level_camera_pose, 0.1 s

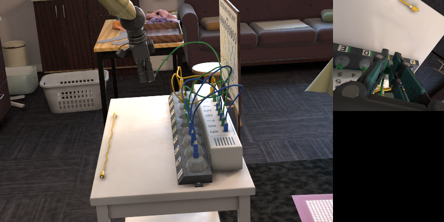R -103 530 1904, 13 95 30, -11 -28 95, 13. Base. Camera 1515, -2 33 94, 100 6 0
R474633726513595530489472595013 B500500500

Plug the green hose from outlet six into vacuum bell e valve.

R480632720524592531477475594006
